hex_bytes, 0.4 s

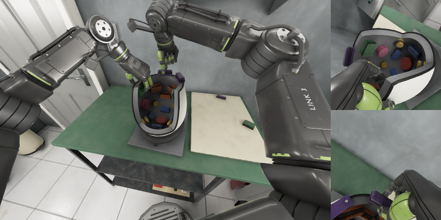R -3 213 499, 0 100 -3, 24 3 97, 7, tips 15 31 124, 15 62 125, 7 45 63, -10 43 56, -22 42 51. L -107 254 413, -10 93 36, -95 -19 23, 26, tips 11 -21 124, 20 -62 124, 5 -63 124, -10 -43 56, -22 -42 51. Base. Camera 499, 0 68 73, 100 0 0

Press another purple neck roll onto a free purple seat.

80879C7B07338017E9FFF8068167F28067EB7F88008008008008008008008008008497FC7ED7F27887D4E11800800800800800800800800800800800800800800800800800800
